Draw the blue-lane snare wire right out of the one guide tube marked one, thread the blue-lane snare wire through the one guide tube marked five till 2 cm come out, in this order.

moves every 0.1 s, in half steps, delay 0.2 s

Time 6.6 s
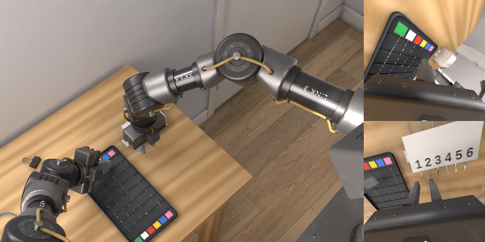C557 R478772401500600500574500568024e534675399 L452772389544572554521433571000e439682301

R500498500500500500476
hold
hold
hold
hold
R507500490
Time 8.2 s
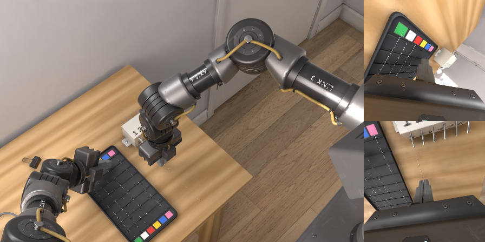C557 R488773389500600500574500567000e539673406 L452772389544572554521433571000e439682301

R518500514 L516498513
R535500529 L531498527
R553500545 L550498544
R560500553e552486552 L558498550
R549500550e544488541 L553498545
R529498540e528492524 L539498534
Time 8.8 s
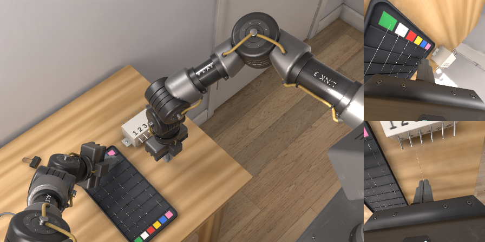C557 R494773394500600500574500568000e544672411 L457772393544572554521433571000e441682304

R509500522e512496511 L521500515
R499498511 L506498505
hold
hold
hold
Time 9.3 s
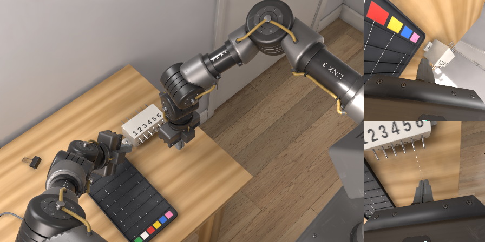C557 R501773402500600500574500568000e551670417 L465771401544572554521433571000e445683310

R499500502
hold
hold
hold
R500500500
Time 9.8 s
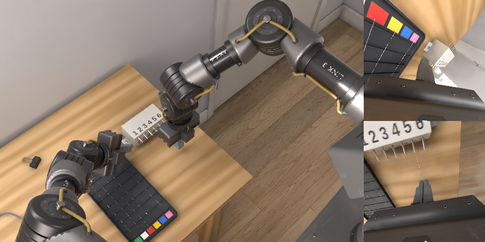C557 R500773403500600500574500568000e550670417 L465771401544572554521433571000e445683310

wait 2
R497500501
R496500503
R496500503
hold
R499498502
hold
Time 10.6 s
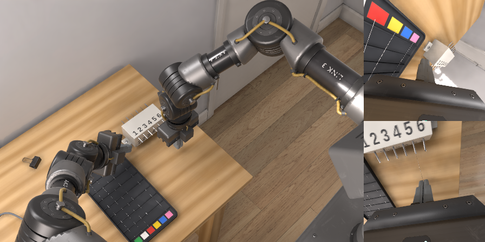C557 R500773403500600500574500568000e550670417 L465771401544572554521433571000e445683310

hold
hold
R493500510
R483500520
R472500533
R464500540
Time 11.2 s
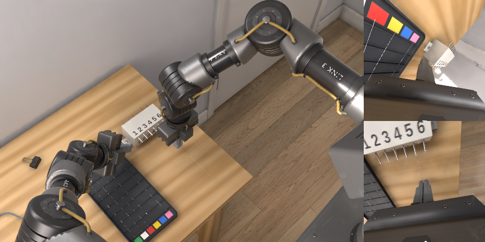C557 R499773404500600500574500568000e550670417 L465771401544572554521433571000e445683310

R467498537
R475498527
R487498516
hold
hold
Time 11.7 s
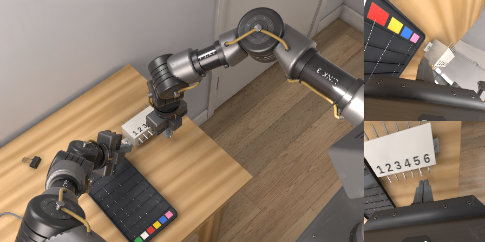C557 R492773412500600500574500567000e546672413 L465771401544572554521433571000e445683310

hold
R500500500500502500520
hold
R500500500500500500500
hold
hold
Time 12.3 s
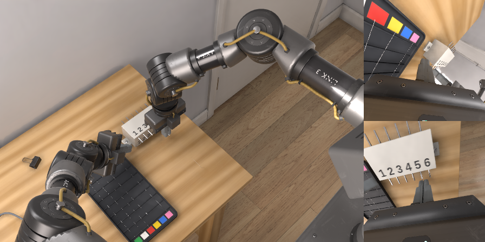C557 R491772413500600500574500567003e545672413 L465771401544572554521433571000e445683310

hold
R510500489500500500520
R526502471
R545510451
R559520434
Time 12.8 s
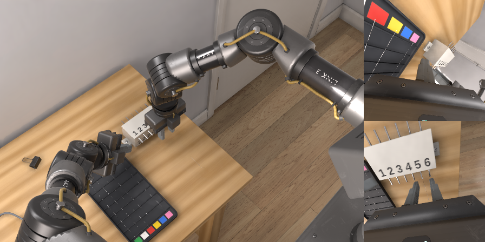C557 R492773412500600500574500567034e546672413 L465771401544572554521433571000e445683310

R559526434
R544524449e512508511
R526518471
R511508488
hold
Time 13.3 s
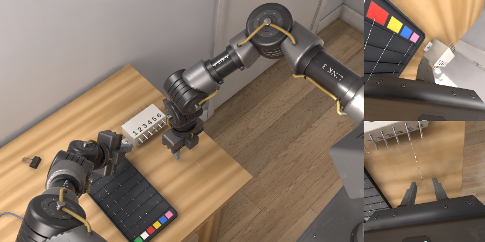C557 R504777399500600500574500567040e551674418 L465771401544572554521433571000e445683310

hold
hold
R500500500500500500460
hold
hold
hold
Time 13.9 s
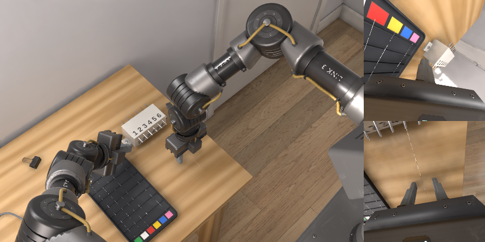C557 R505778397500600500574500567039e551674418 L465771401544572554521433571000e445683310

hold
hold
R495498506
R483496520
R466494539
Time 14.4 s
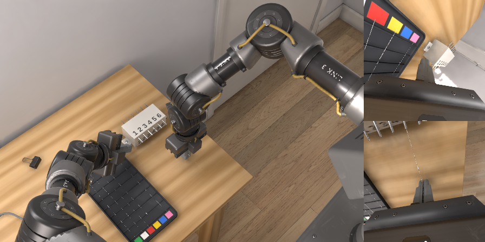C557 R505778397500600500574500567001e551674418 L465771401544572554521433571000e445683310

R453494552
R450494553
R459496544
R474498529
hold
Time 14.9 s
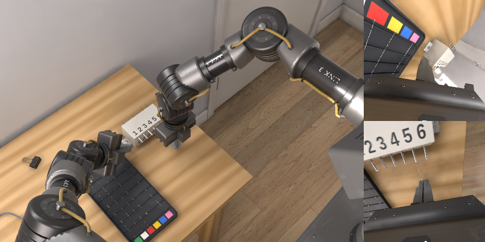C557 R497777407500600500574500567001e548674415 L465771401544572554521433571000e445683310

R498498504
hold
hold
hold
R500500500500500500523
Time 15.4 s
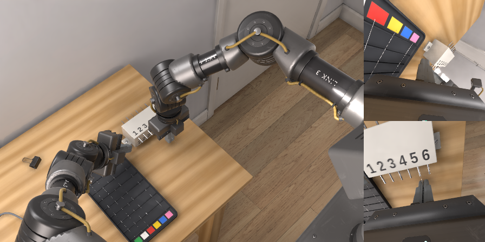C557 R494777410500600500574500567001e546675414 L465771401544572554521433571000e445683310

hold
hold
hold
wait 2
R500494500500500500536 L499494497
R500474500 L495478493
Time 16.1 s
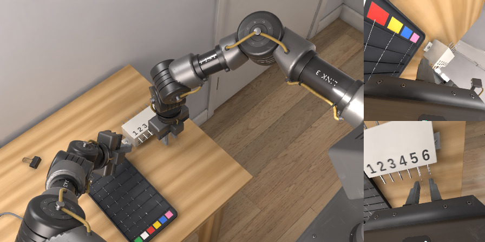C557 R494777410500600500574500567024e546675414 L465771401544572554521433571000e445683310

R500448500 L491460486500500500540
R497424501 L486440479500500500540
R495408504 L481430472500500500540
R495404506 L476426468500500500540
R493410510 L475434465500500500535
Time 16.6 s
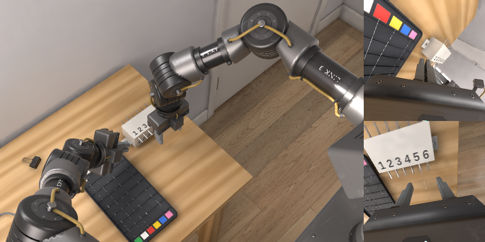C557 R493768411500600500574500567060e548669415 L463765398543572554521433571011e442677307

R491432509 L477446470
R492456507 L482462477
R496482503 L492480489
hold
hold
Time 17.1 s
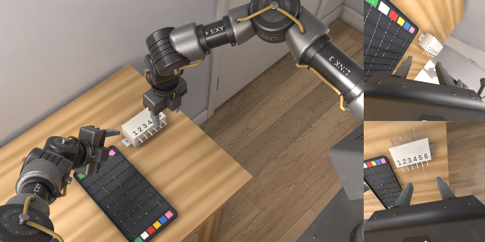C557 R491749412500600500574500567060e549657414 L458750391543572555521433571060e438664298

hold
hold
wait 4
R500498500
hold
hold
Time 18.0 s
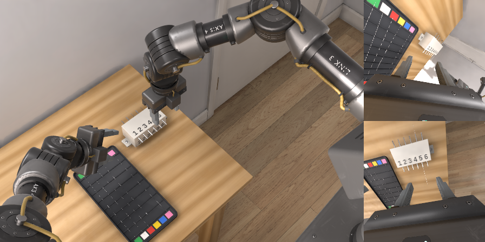C557 R491748413500600500574500567060e549656413 L458749390543572555521433571060e437664298

hold
hold
hold
hold
hold
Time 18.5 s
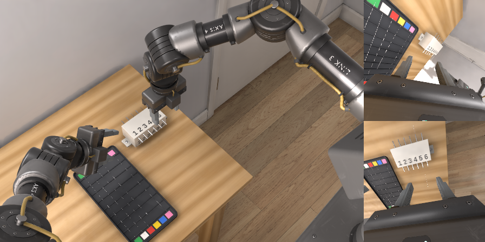C557 R491748413500600500574500567060e549656413 L458749390543572555521433571060e437664298

hold
hold
hold
hold
hold
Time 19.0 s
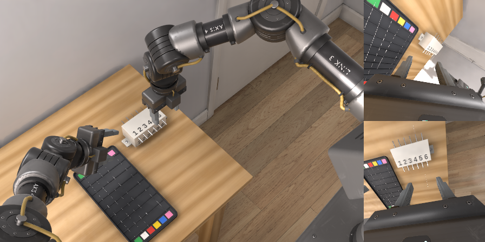C557 R491748413500600500574500567060e549656413 L458749390543572555521433571060e437664298

done
